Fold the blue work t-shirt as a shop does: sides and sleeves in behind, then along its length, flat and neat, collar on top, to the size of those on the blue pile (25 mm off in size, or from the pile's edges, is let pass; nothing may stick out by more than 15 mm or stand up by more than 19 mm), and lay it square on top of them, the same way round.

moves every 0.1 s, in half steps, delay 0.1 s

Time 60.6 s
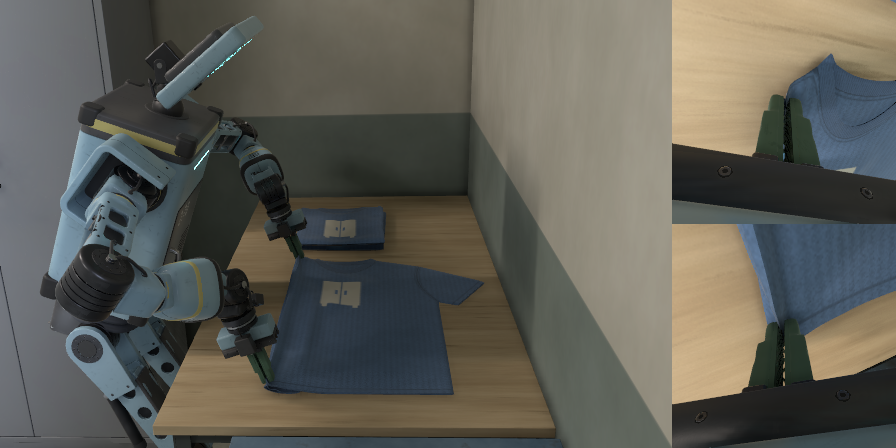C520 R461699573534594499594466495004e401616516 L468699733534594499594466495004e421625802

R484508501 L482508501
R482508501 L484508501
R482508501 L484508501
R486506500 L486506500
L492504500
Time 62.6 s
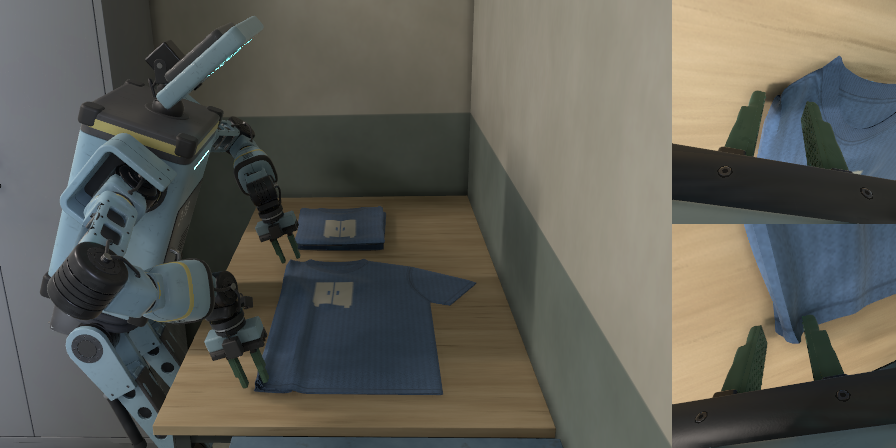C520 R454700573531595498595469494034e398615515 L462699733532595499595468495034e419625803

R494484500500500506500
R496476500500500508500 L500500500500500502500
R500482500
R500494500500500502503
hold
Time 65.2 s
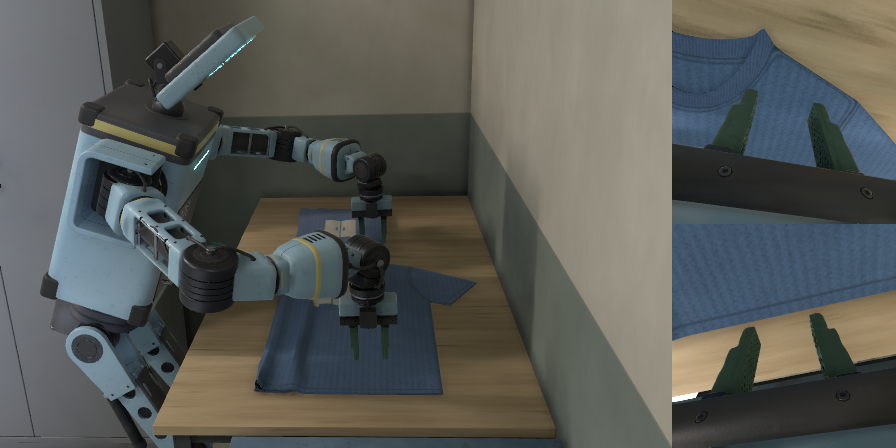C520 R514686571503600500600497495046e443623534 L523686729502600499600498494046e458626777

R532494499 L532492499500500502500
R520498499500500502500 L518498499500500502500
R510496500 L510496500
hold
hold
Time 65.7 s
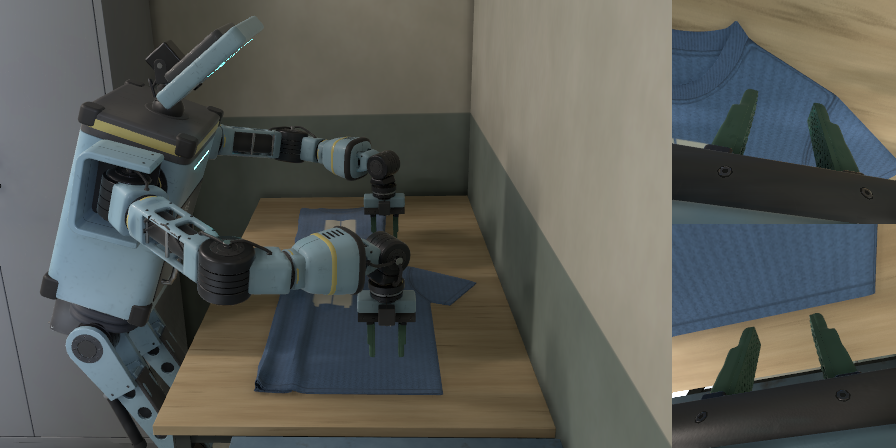C520 R521685571500600501600500495046e449623540 L529685729500600499600499494046e463625770

hold
R500508498 L500508500
R502516500 L502516500
R506528500 L502526498502500502500
R508536500500500500497 L502534498502500502497
R508544500 L502544496
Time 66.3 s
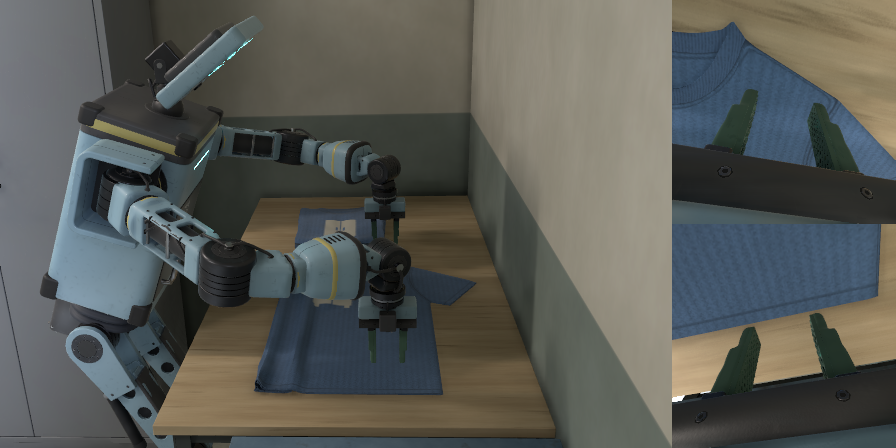C520 R521689570500600500600500495046e450624541 L529689728500600500600500494046e463627769

R508548500 L502548498500498500500
R510546500498500498500 L502546498
R508540502 L502540496
R506530502 L502528498
R504518500 L502518500502500500500
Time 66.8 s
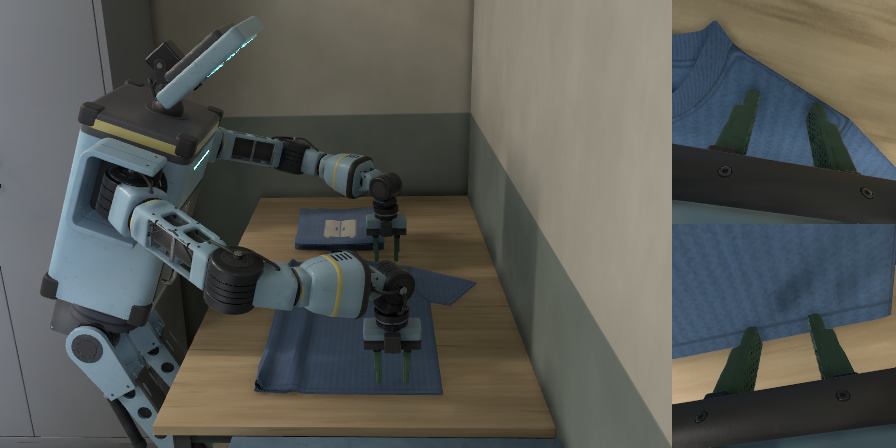C520 R523701571500600500600500495043e451630544 L530700727499600500600501495043e464632766

R502508500 L502508500
L500504498
hold
hold
hold
R500504500 L500502500
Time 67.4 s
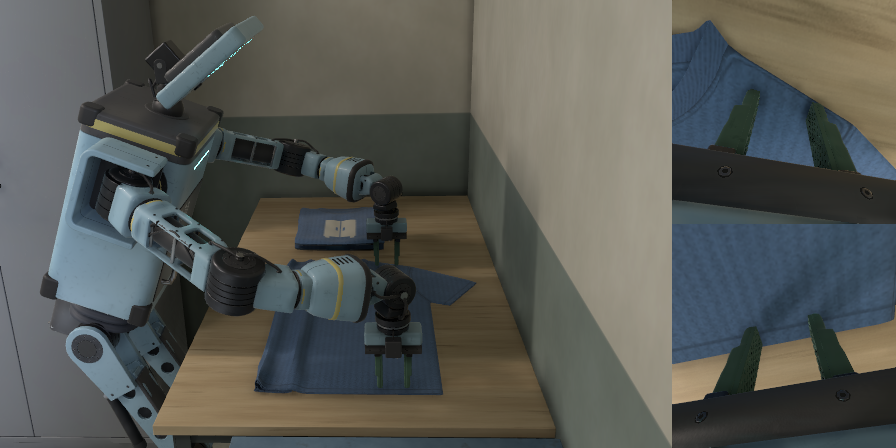C520 R524703571501600500600499495043e452631545 L530702727500600501600501495043e464633765

R500506500 L500504500
R500508500 L500506500
R500506500 L500506500500500500497
R500506500 L500508500
R500506500 L500508500
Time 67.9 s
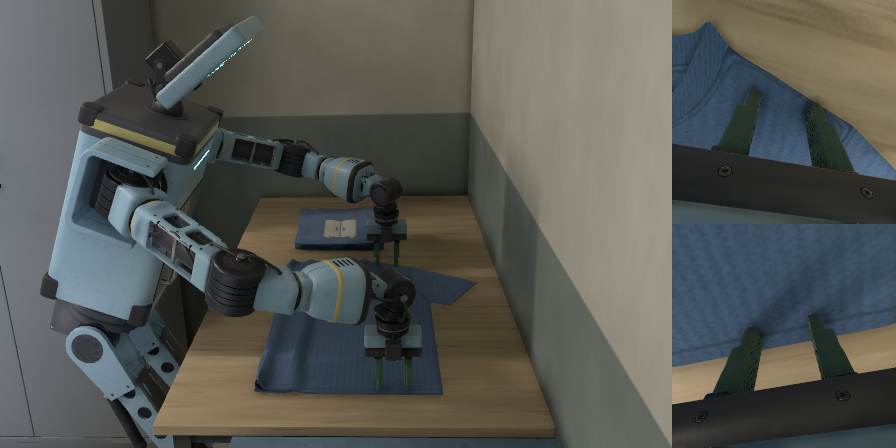C520 R524704571501600500600499495043e452631546 L530703727500600501600500495041e464634764

R500508500500500500497
R502508500 L500508502
R502508500
R500508500
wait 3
R500508500500500500496 L498508500500500500495
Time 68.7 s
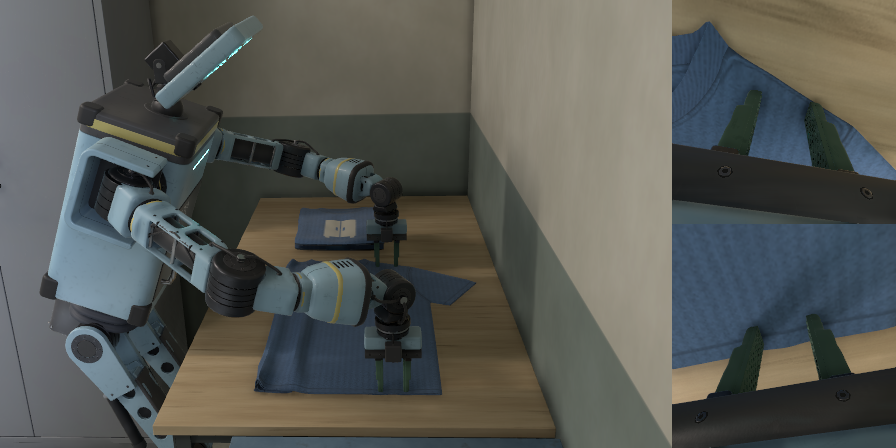C520 R524705571501600500600499495040e452632546 L530703727499600501600501495041e464634764

R498506500
R496506500500500500492 L496506502500500500493
R496508500 L494506502
R494506500500500500496 L494508502500500500496
R492506500 L494508500
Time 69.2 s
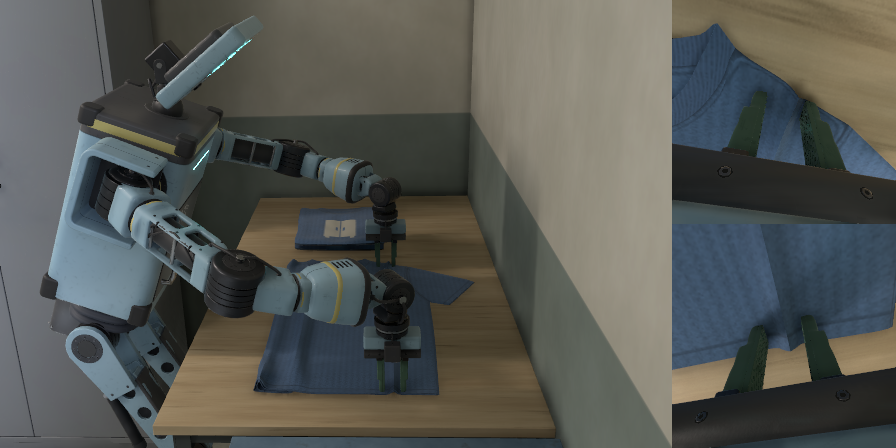C520 R523705571501600500600499495028e452632546 L529703727500600500600500495028e464634765

R494508498500500502496 L494508500502500500496
R494508498 L494508502
R494508500500500500496 L494508502500500500497
R492508500 L492508502
R492508500500500502496 L494508502500500500496
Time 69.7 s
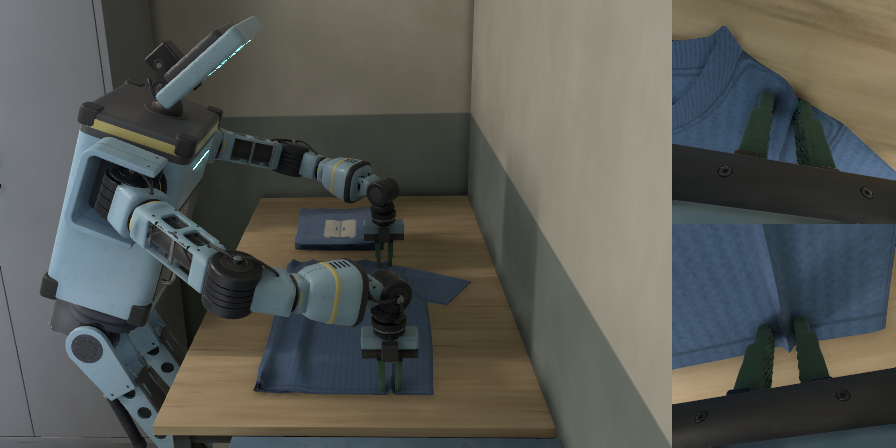C520 R522705571501600500600499495020e451632545 L528703727500600500600500495020e463634766

L494508502
R494508500500502500496 L494508502500500502496
R492508500 L492508502
R492508498500500502494 L492510500502500500494
R490508498500500502494 L490508500502500500494
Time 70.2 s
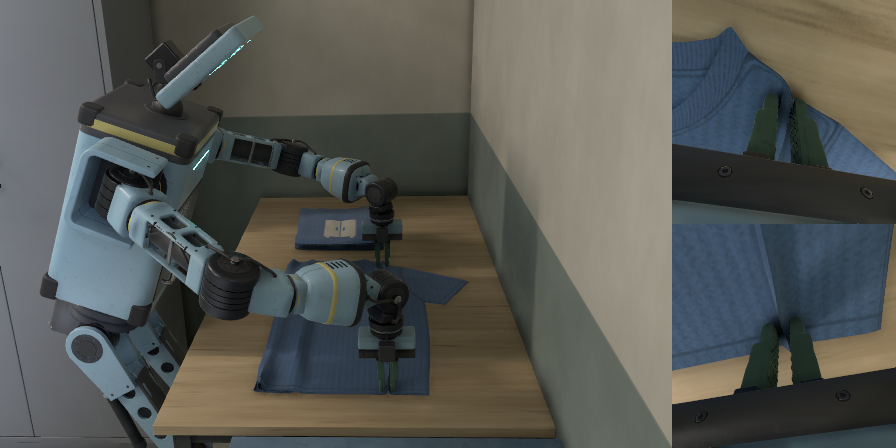C520 R521705571501600500600499494006e450632544 L527703727500600500600500495007e462634767

R490508498 L492508502
hold
hold
R496510500500500502490 L496510502
hold
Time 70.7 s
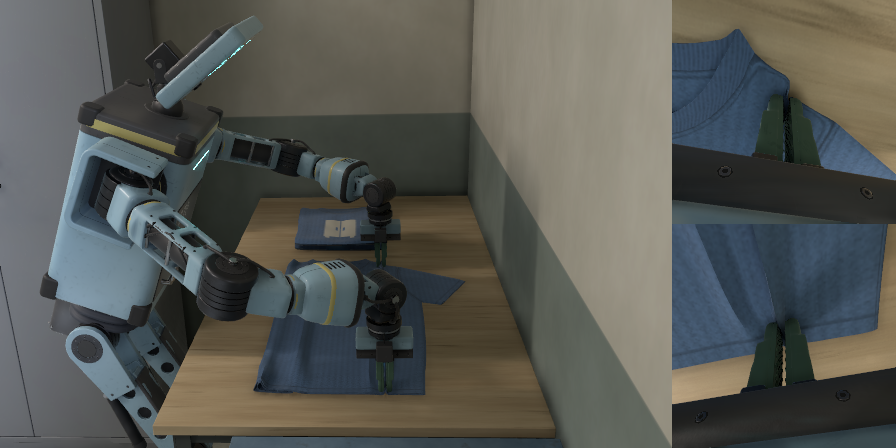C520 R520705571501600500600499494004e449632543 L526703727500600500600500495004e462634768

R498508500 L496508502
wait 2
R496506500 L498506502
R496504500 L496504502
R496502500 L496502502
R496500500
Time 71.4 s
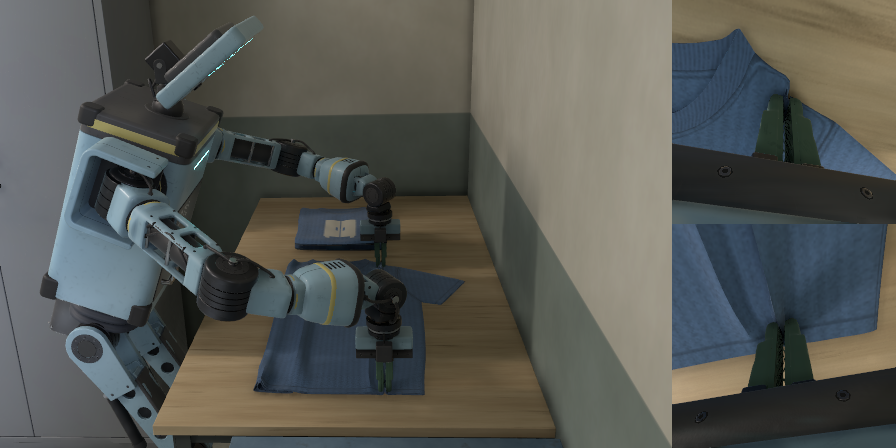C520 R519705571501600500600499494004e449632543 L526703727500600501600500495004e462634768

L498500502
hold
hold
L500502500
hold
hold
hold
R500504500 L500504500
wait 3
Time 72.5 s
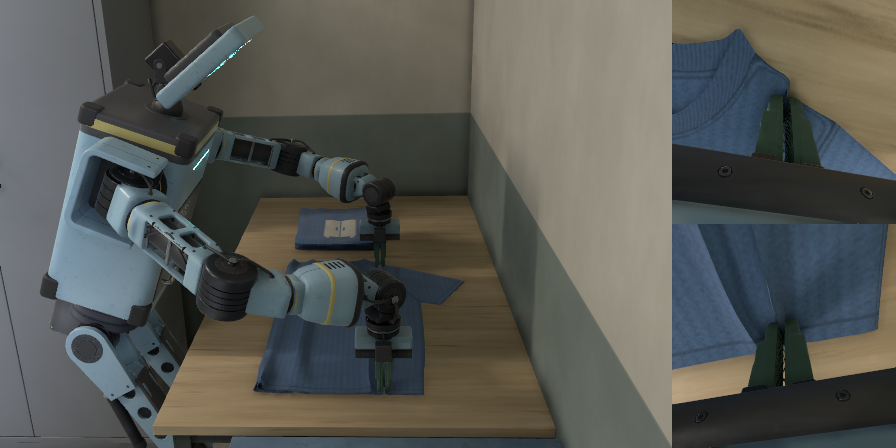C520 R519705571500600500600500494004e449632542 L526703728500600501600500495004e461634768

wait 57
R498500500 L498500500
R498496500 L498496500
R498494498 L498494500
R498494498 L498494500
R498496500 L498496500
L500498500
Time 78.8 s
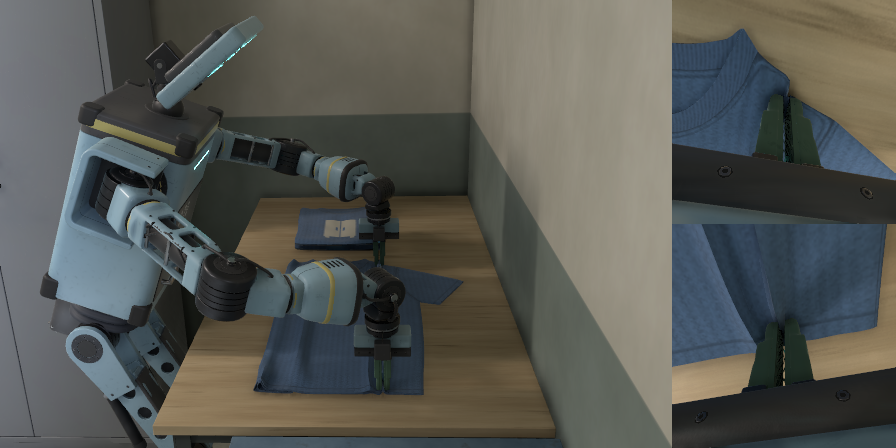C520 R518704571500600500600500494004e448631542 L525702728500600501600500495004e461634769

hold
hold
L500500500500500500497
hold
hold
hold
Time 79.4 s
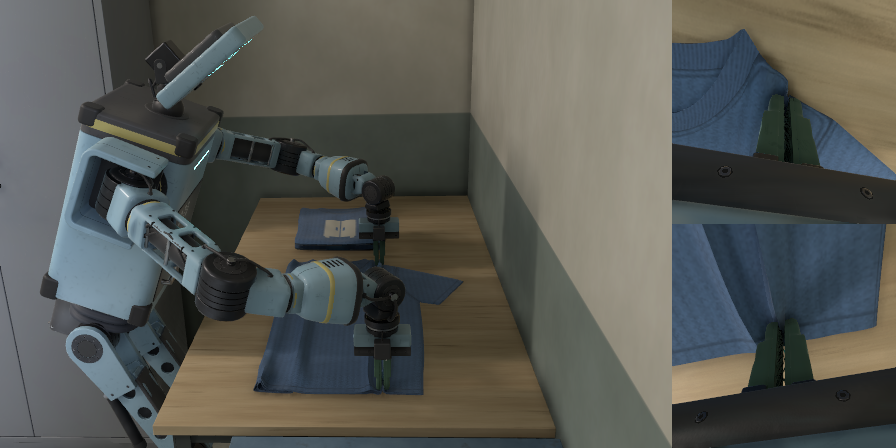C520 R518703571500600500600500494004e448631542 L525702728500600501600500495003e461633769

hold
R496492498 L496494500
R492484498 L490484502
R490480498 L490480502498500500500
R488482498 L488480502
R480474499 L480474503
R470466499 L470466503
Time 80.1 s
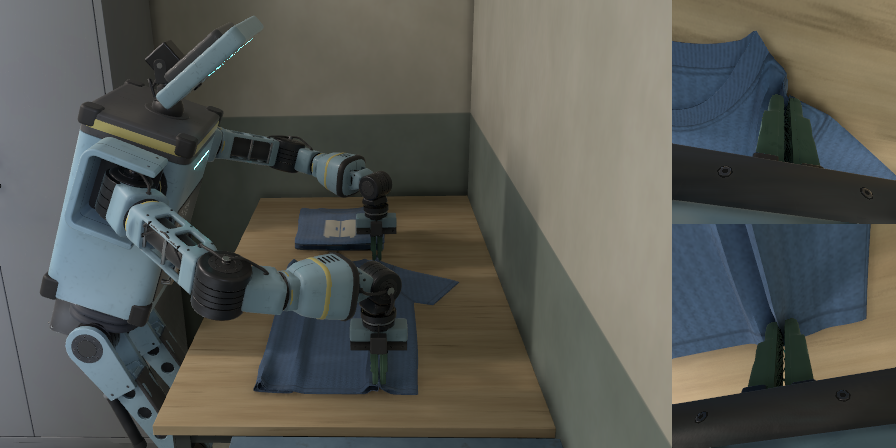C520 R516700570500600500600499494004e446630539 L523698728500600500600500495003e460632772

R466464501 L466462503
R464464501 L466462501
R466464499 L468462501
R466464499500498502500 L468462503
R466464501 L466462501
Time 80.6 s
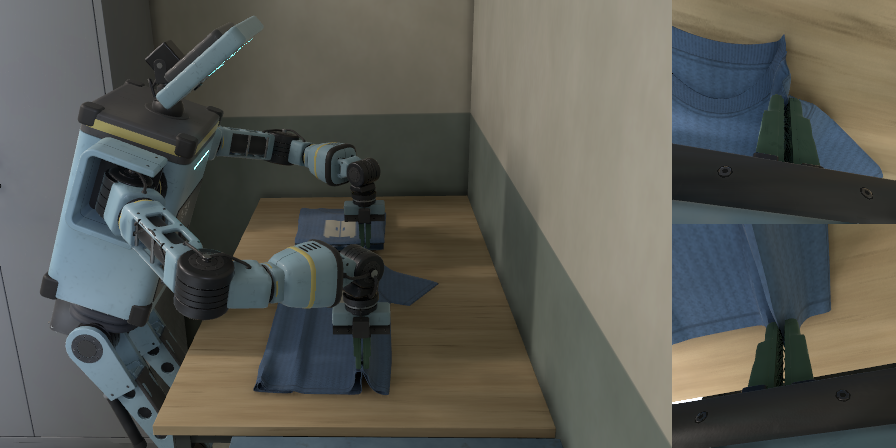C520 R508690570501600500600499494004e440626533 L514688729500600500600500495003e455628779

R466464501 L466464501
R466464499 L466464503
R466464499 L466464503
R466464501 L468464501e485478521
R466464501 L466462501
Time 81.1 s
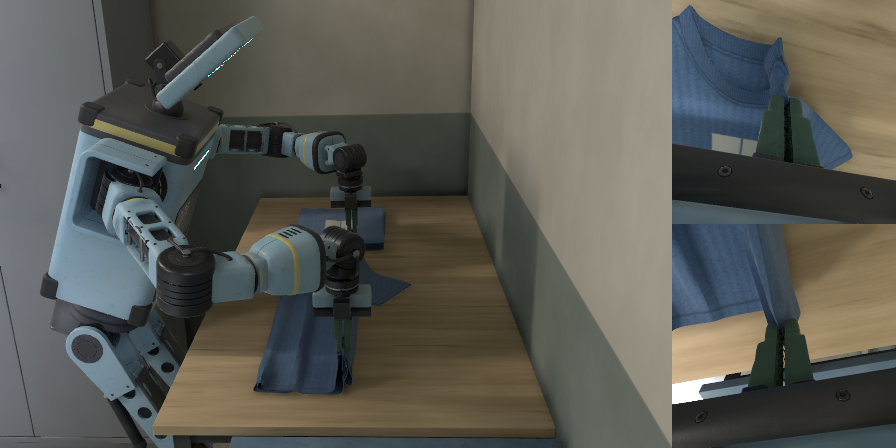C520 R499680570500600500600500495004e434621527 L505678729500600500600500495003e451624785

R466464501 L466462503
R466464501 L468464503
R466466501 L468468501
R466470501 L468470501
R466472501e478480487 L468470501
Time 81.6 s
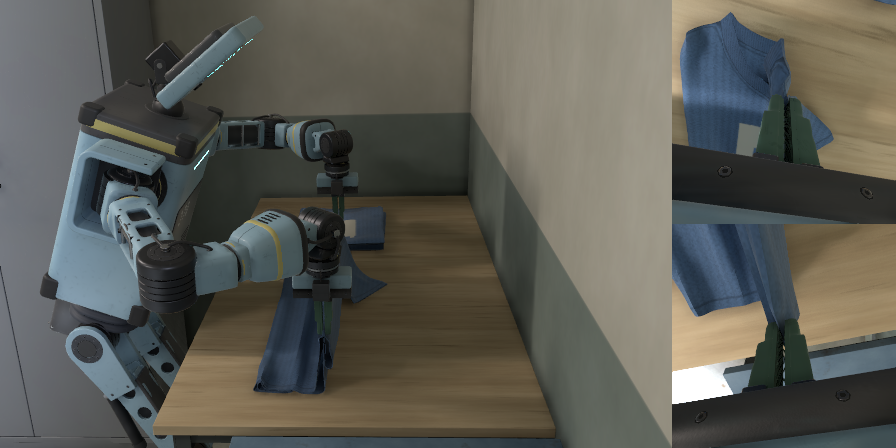C520 R490670571501600500600499495004e427617523 L496669730500600500600500495003e447620789

R468472499 L468470501
R468472501 L466472501
R468472501 L466474501
R466472501 L468472501
R466472501 L468470501
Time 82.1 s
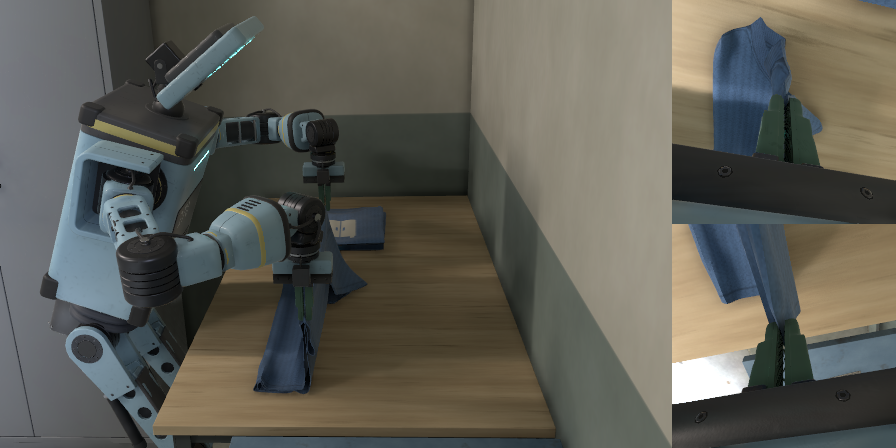C520 R481662571501600500600499495004e422613520 L487661730500600500600500495003e443617793

R466472501 L468472501
R468472501 L468472501
R468472501 L468472501
R468472501 L466472501
R466472501 L466472501
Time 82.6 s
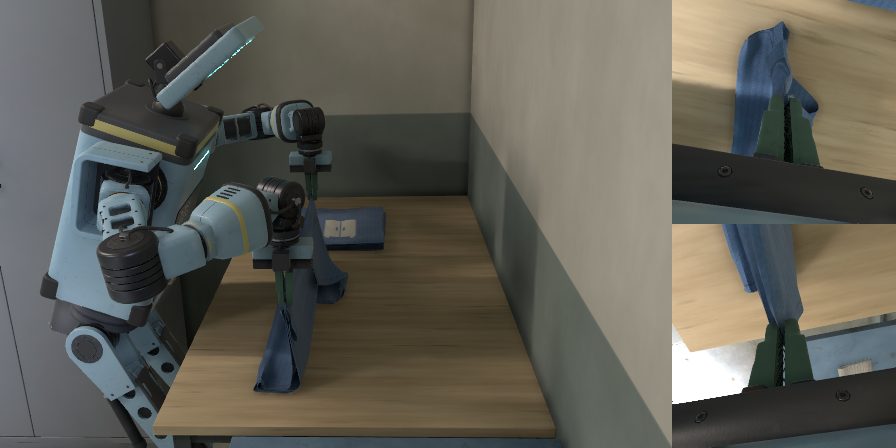C520 R472655571501600500600499495004e416610518 L478653730500600500600500495003e439614796

R468474501 L468472501
R470478501 L470476501
R472484501 L472482501
R474486501 L474486501
R474486501 L474488501
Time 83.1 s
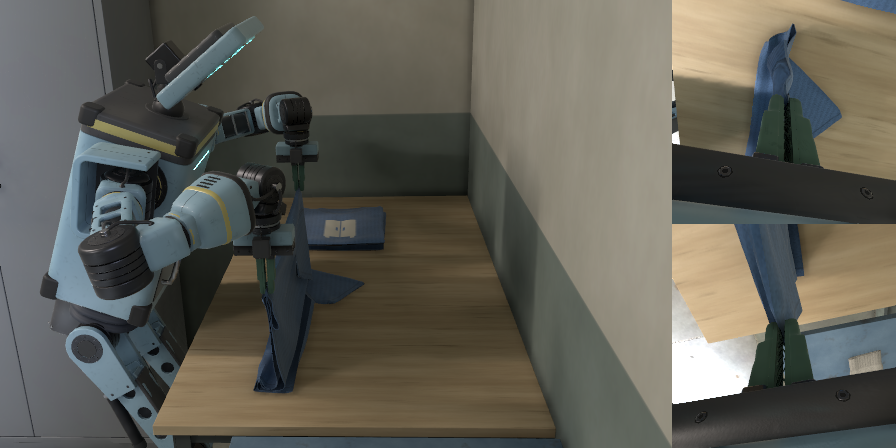C520 R463648572501600500600499495004e410608517 L470647731500600500600500495003e436611798

R474486501 L474486501e484486511
R474488501 L474486501
R484492501 L484492501
hold
hold
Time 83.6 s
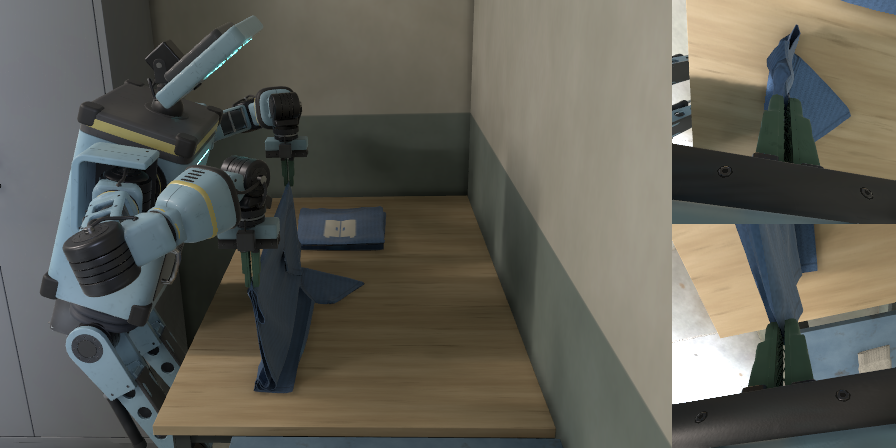C520 R457645572501600500600499495004e405606516 L463643731500600500600500495003e433608799

hold
hold
hold
L500498500
R500498500
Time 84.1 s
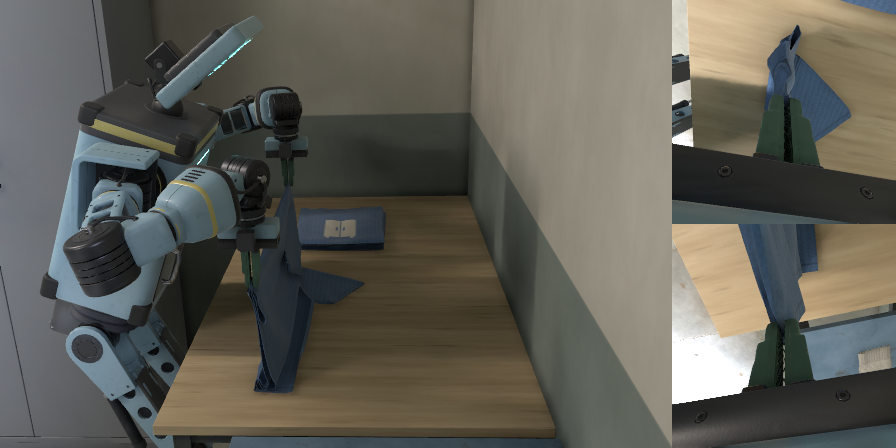C520 R457645572500600500600500495004e405606516 L463644731500600500600500495003e433608799

hold
hold
hold
hold
hold
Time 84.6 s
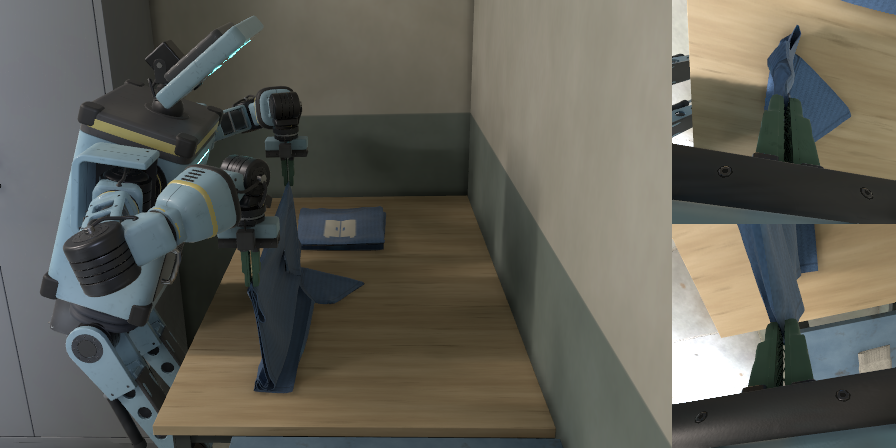C520 R457645572500600500600500495004e405606516 L463643731500600500600500495003e433608799

hold
hold
hold
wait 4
R510506498500500502500 L508504502
R518510497 L518510501500500502500
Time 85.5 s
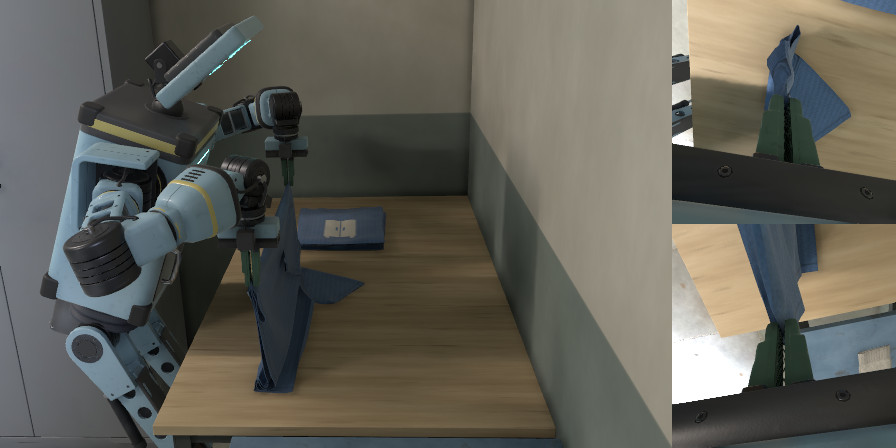C520 R457645572500600500600500495004e405606516 L463643731500600500600500495003e433608799

R522512499500500502500 L522514499
R522512499500500502500 L522512499500500502500
R522512499500500502500 L522512499
R520512499500500502500 L522512499500500502500
R520512499500500502500 L522512499
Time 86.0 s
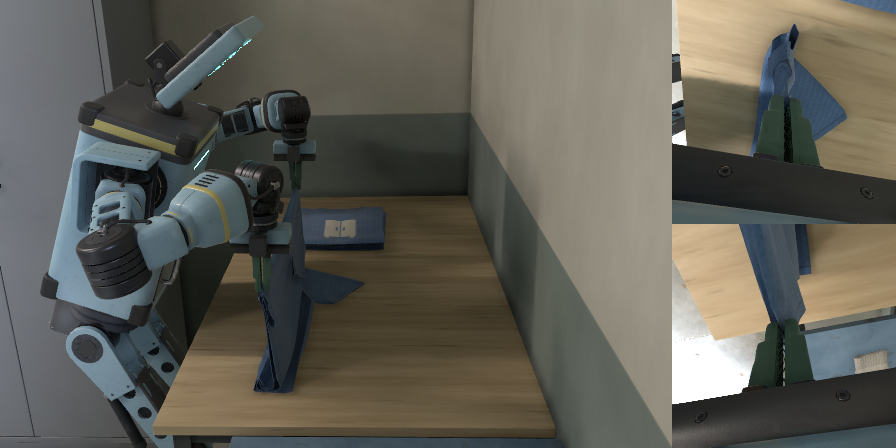C520 R462648572498600500600502495004e410608517 L469646731498600500600502495003e435610798

R522514497500500502500 L522512501500500502500
R524518499500500504500 L522518501
R524522499 L524524499500500504500
R526524499500500504500 L526526499500500504500
R526524497500500504500 L524524499500500504500
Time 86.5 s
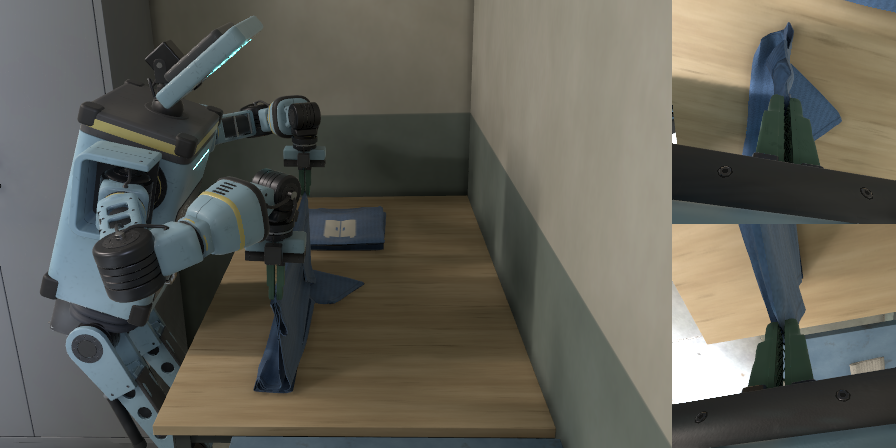C520 R468653572495600500600505495004e416610518 L475651731495600500600505495003e439612796

R524526497500500504500 L524526499500500504500
R524526497 L524526499500500504500
R526524499500500504500 L524524501500500504500
R526524499e522504509 L526526501
R526526499500500504500 L526526499500500504500
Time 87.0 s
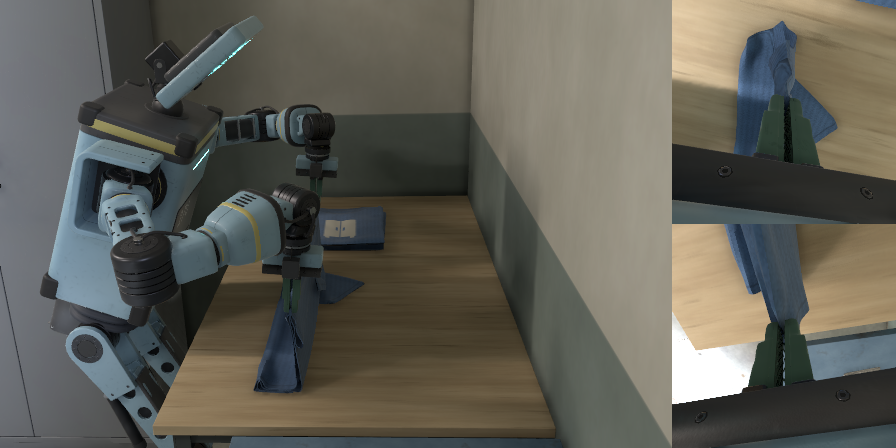C520 R475660571491600501599509495004e421613520 L482658730491600500599509494003e442616793

R524524497500500504500 L524524499
R524526497500500504500 L524526499500500504500
R526524499 L524526499500500504500
R526524499498500504500 L526526499500500504500
R524524497 L526524501
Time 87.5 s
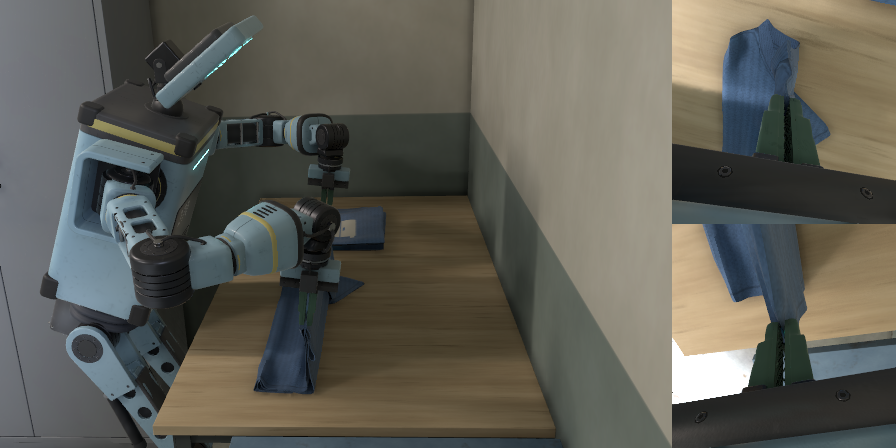C520 R482667571488599501599512495004e427616523 L488665730487599500599513494003e446619790

R524526499500500504500 L524526501502500504500
R526526499500500504500 L524526499502500504500
R526524499500500504500 L524526499500500504500
R524522497500500504500 L524524501500500504500
R514514498 L514514500
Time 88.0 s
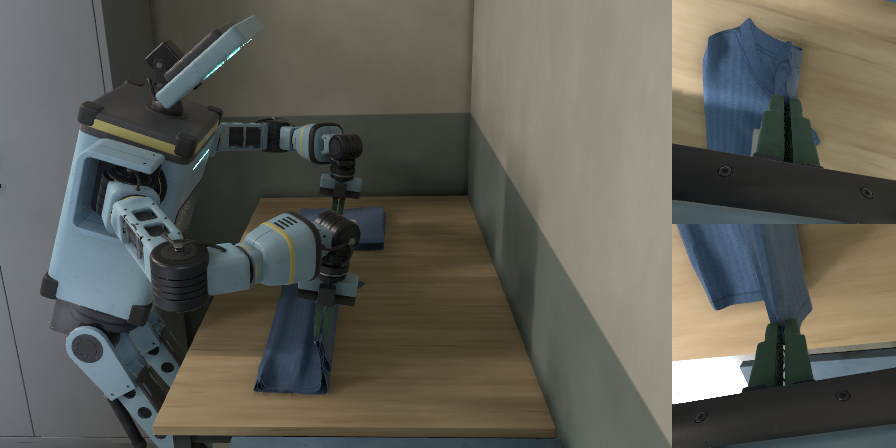C520 R489674571483599501598517495004e433619527 L495672730484599500599516494003e450622786

hold
hold
hold
R500500500
hold
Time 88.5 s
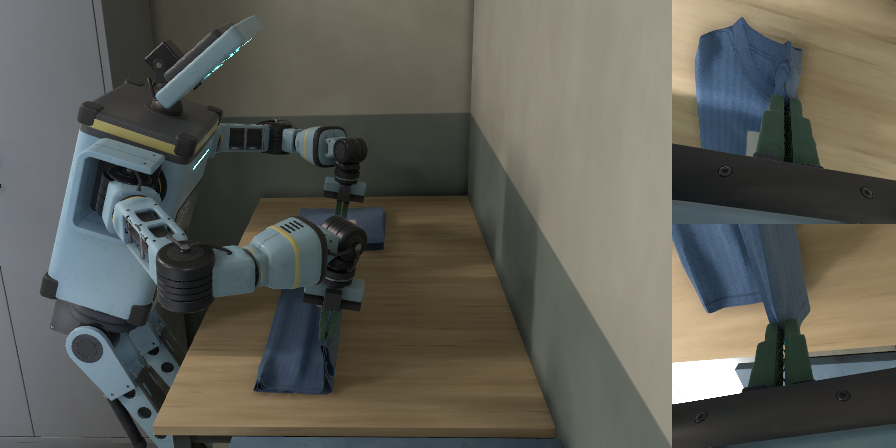C520 R491675570483598501598518494004e435620528 L497674730483599501598517494003e452623784

hold
hold
hold
hold
hold
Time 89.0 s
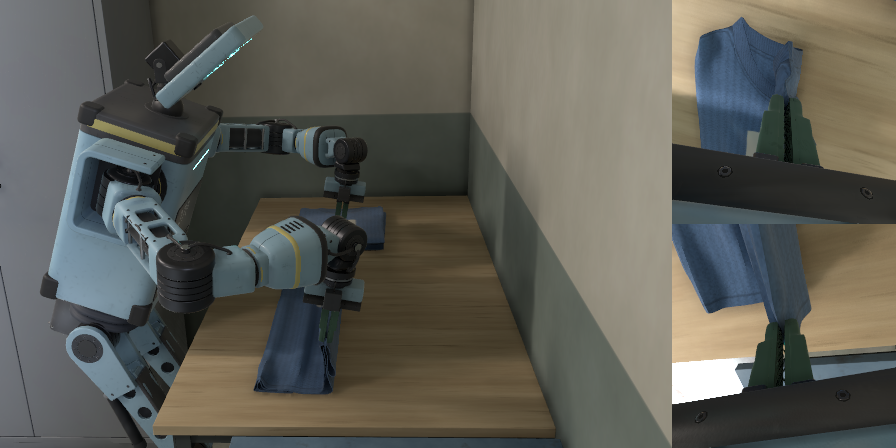C520 R491675571482598501598518494004e435620528 L497674730483599501598517494003e451623784

hold
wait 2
R510506500500500502500 L512506500500498502500
R522512499500498504500 L522514501500498504500e516498485
R526516499 L528518501500500506500
R526516499498500504500 L528516499500500506500
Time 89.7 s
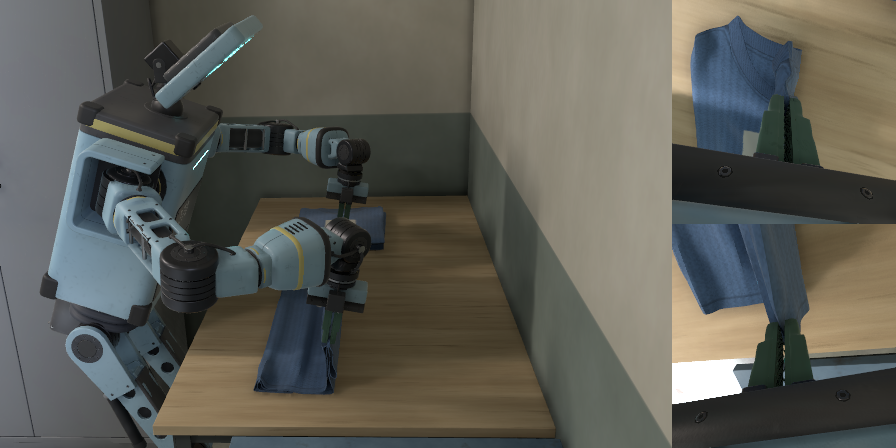C520 R493677570481598501598519495004e437621529 L499675730481598500598519495003e453623783

R526516499 L526518499
R528516499500500504500 L526518501502500502500
R528518499 L526518499500500502500
R528520499500500502500 L526520499500500504500
R528518499498500502500 L528520499
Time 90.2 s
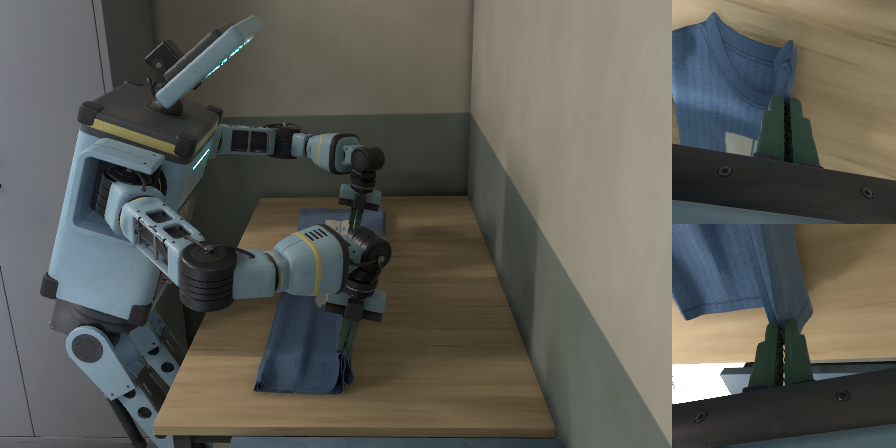C520 R500681570478597501597522495004e443623535 L507680730478597500597522495003e458625777

R526518499 L528518501500500502500
R524518497500500504500e523500519 L524520501500500504500
R522520497 L520522499
R522522499500500504500 L520522499502500504500
R520522499 L520520499
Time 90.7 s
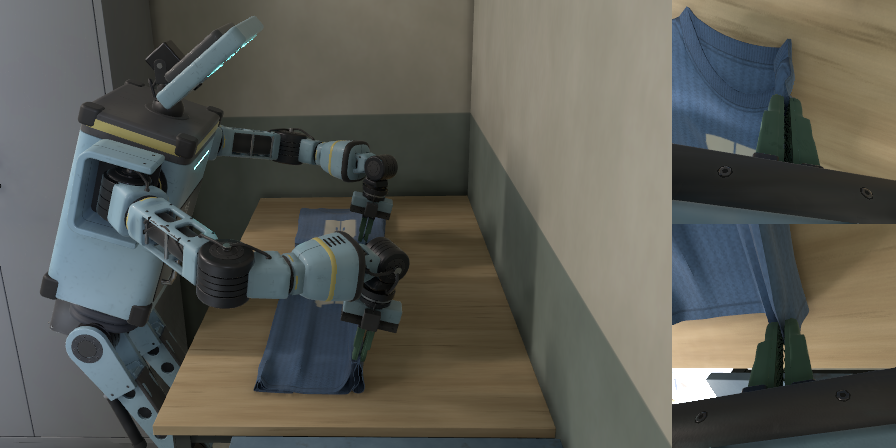C520 R507687570475597501597525495004e449624540 L514685729474597500597526495003e462627771

R520522499500500504500 L518522499500500504500
R520522499 L518524499500500504500
R520522499498500504500 L520524499500500504500
R520522499 L520522499
R520522499500498504500 L520522499500500504500
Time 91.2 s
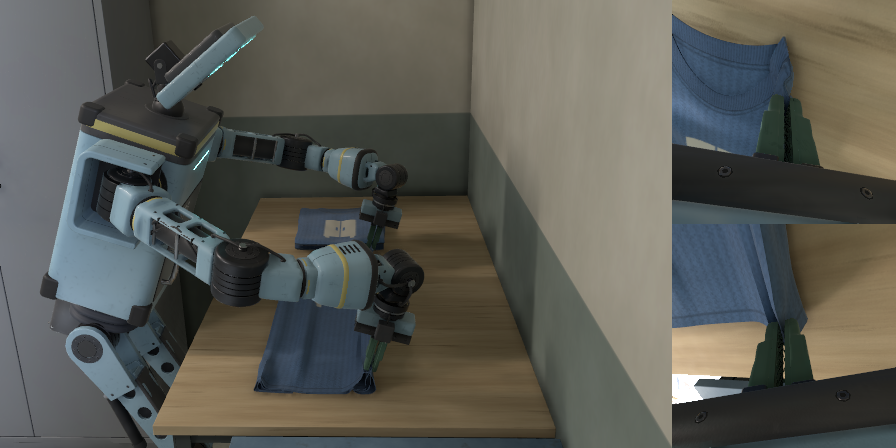C520 R512693570471596501596529495004e455627547 L519691729471596501596529495003e466629763

R520522499 L518522499
R522520499500500504500 L518524499502500504500
R520520499 L518522499502500504500
R516516499 L516518499
R512512500498500502500 L512512500500500502500
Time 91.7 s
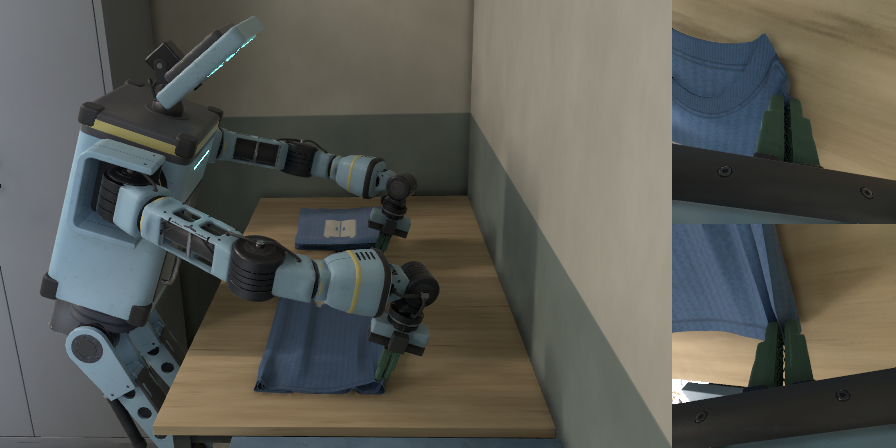C520 R518699570468595501595532495004e461629557 L524697729467594501594533495003e470631753

R512508500 L510510500
R512510500500500502500 L510510500
R512510500 L512510500
R512508500 L510510498500500502500
R508504500
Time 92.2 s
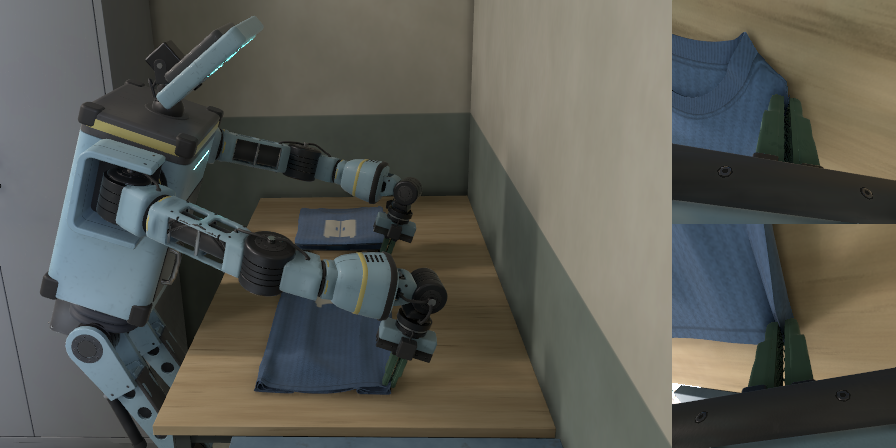C520 R521702570466594501594534495004e465630565 L528700728467594501594533495003e473632746

R502502500 L502502500
hold
hold
hold
hold
R500500500500500500510 L500502500500502498510
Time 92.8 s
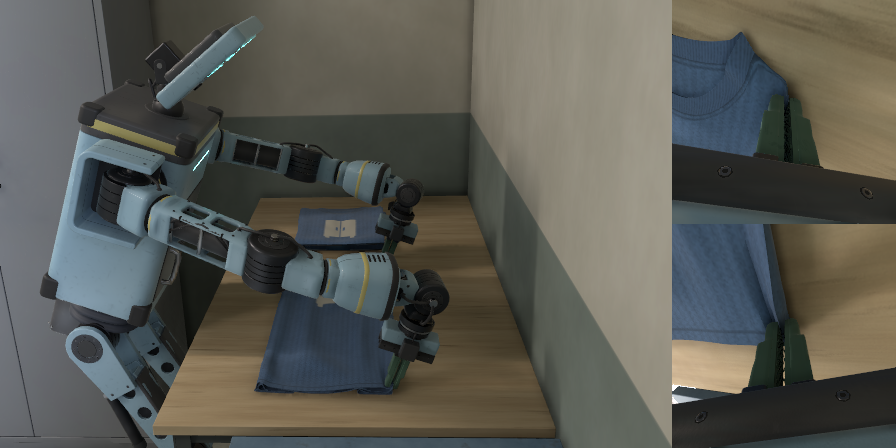C520 R522702570466594501594534495004e465630567 L529701728466594501594534495003e473632743

R500502500500500498507 L500502500500502496507
R502502500500500496500 L500500500502500496500
R502500500500500496505 L502498500502500496506
R502500498500500496500 L502500498500500496500
R502500500500500496503 L502502498500500494509
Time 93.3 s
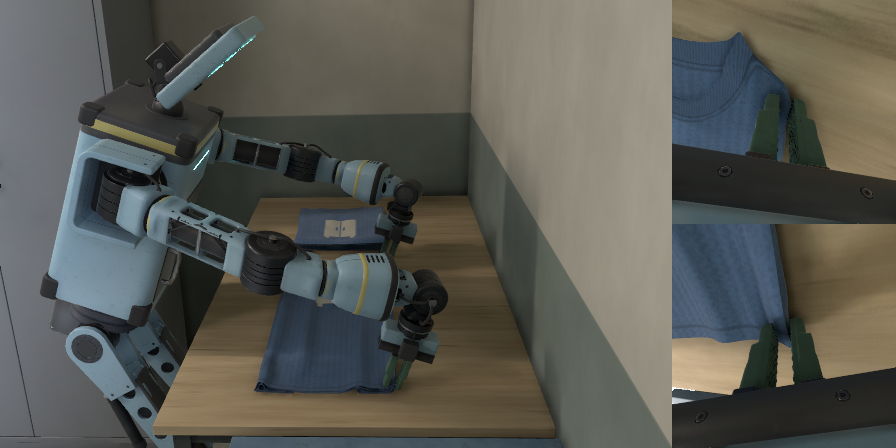C520 R522703570469595501595531495016e465631565 L529701728469595502595531495010e473632746

R506502500500500494500 L506502500500500492500
R512502500500500492503 L512502502500500492503
R514502500500500490500 L514502500500500492500
R514502500500500490500 L514502498500500490500
R516502497500500490500 L516500499500500490500
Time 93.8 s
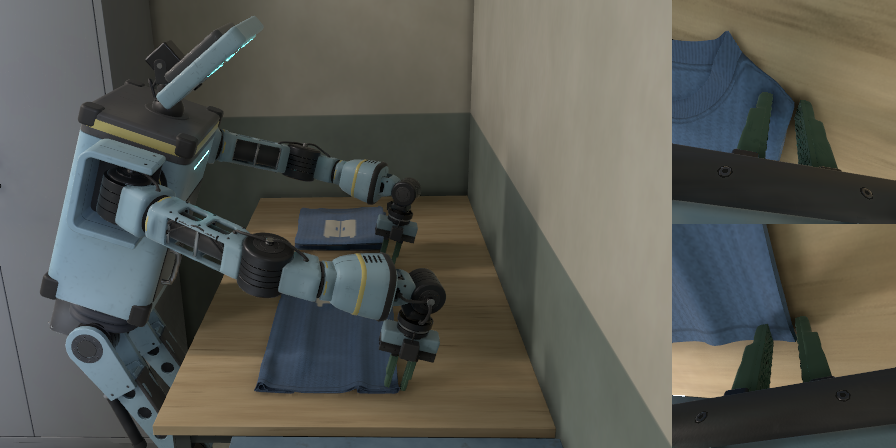C520 R524703570475597501597525495022e463631562 L531701728475597502597525495022e472632749

R518500499500500490500 L518500499500500492500
R520498499500500490500 L520500499500500490500
R520500499500500492500 L520500499500500490500
R520500499500500492500 L520500501500500490500
R520498499500500490503 L520498499500500492503
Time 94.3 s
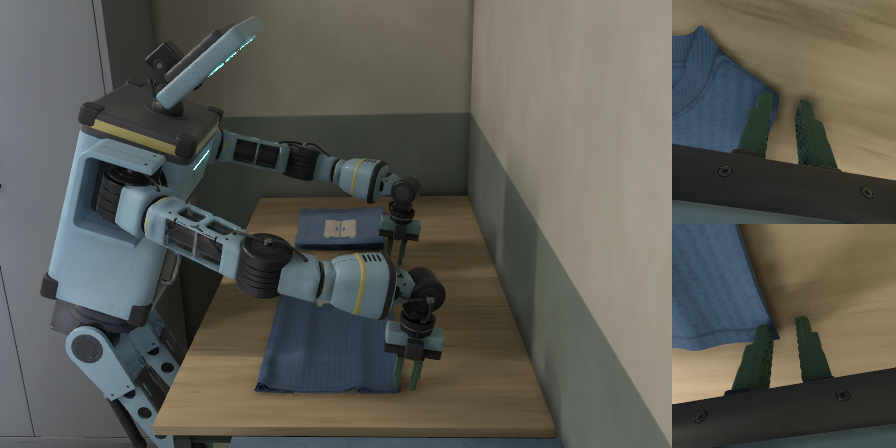C520 R529703570483599501598517495022e463631562 L536702728484599501599516495022e472632749

R514488500500500492500 L514488500500500494500e500486504
R506476500500500494503 L508476498500500494500
R502470500 L504470500500500494500
R500472500500502496503 L500472500500500496505
R502472502500500496500 L502470500500500496500
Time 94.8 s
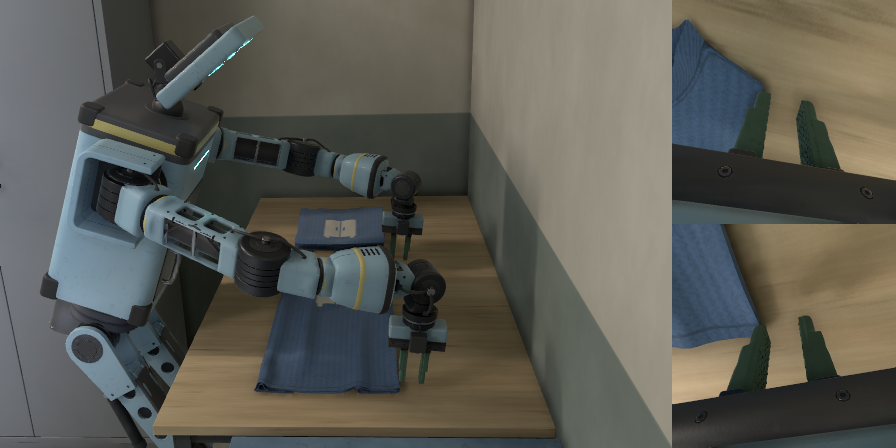C520 R532699569490599500599510495027e463629560 L539697728490600501599510495025e472629751

R502470500500500496504e491482480 L502468500500500494504
R494466500500500494500e487480468 L496464500500500494500
R484462501500500494504 L486460502500500494504
R478460501500500494500 L482458501498500494500
R480458501500500494504 L482458501498500494504
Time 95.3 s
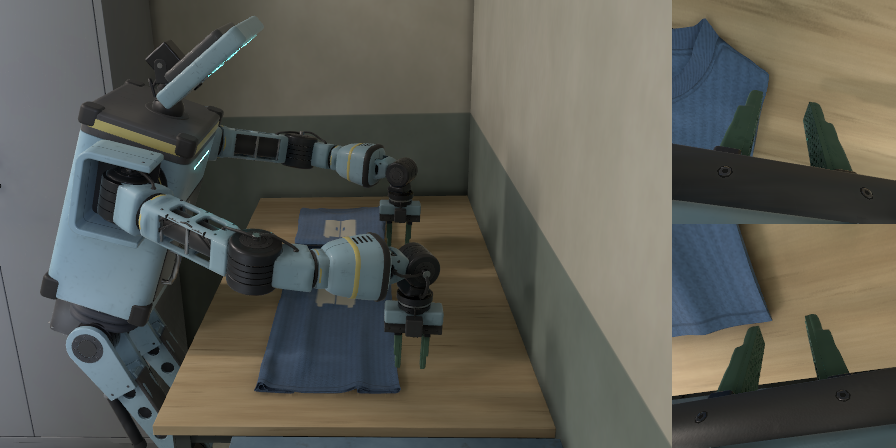C520 R531690570495600500600505495038e459624552 L538688728495600501600505495038e470626759

R482458501500500496500 L482456499500500496500
R482462501502500496500 L484460499500500496500
R488476500 L490476500
hold
L500500500500500500500
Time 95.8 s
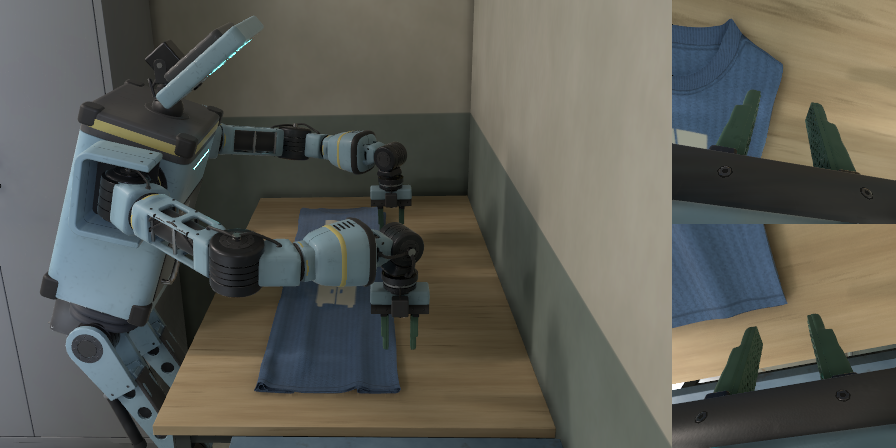C520 R527680570500600500600500494042e453621544 L533678728500600501600500495042e466623767

hold
hold
R474508501500500498500 L476508503500500498500
R450516504498500496503 L452516504500500496503
R438518502498500494500 L438518506500500494500e462504553
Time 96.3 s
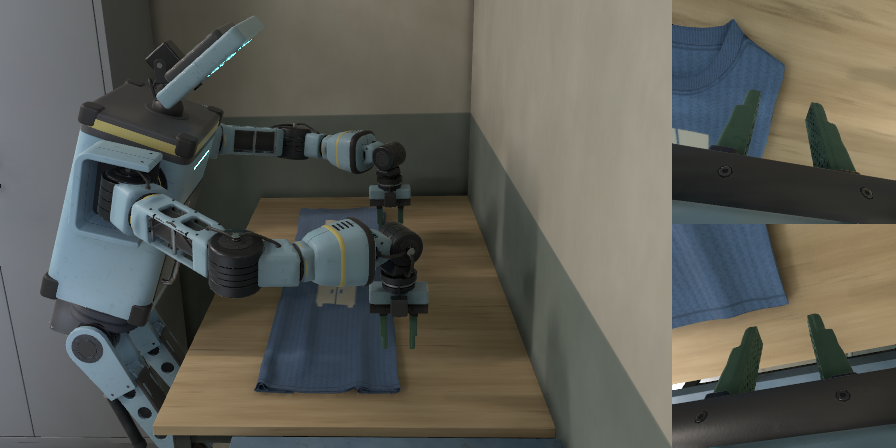C520 R525680570500600500600500495042e452621542 L532679728501600501600499495042e465623769

R440516504500500494500 L440514506498500494500
R440520502502500496500e453498461 L442518506498500496500
R442518502502500496504 L442518504500500496504
R442518502500500496500 L442518506500502496500
R440518504500500496500 L440520506500502496500
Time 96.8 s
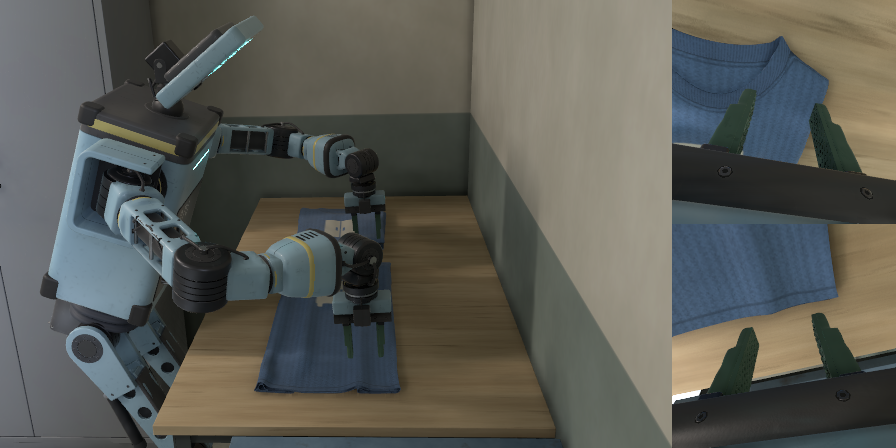C520 R509685570506600500600494495049e439622531 L515684730506600500600494495049e454624781

R440516504500500494500 L442518506500500494500
R442518502500500494503 L442518506500500494503
R440518502500500496500 L440518506500500496500
R442518502500500496500 L442518504498500496500
R442518502500500496500 L442518506500500496500
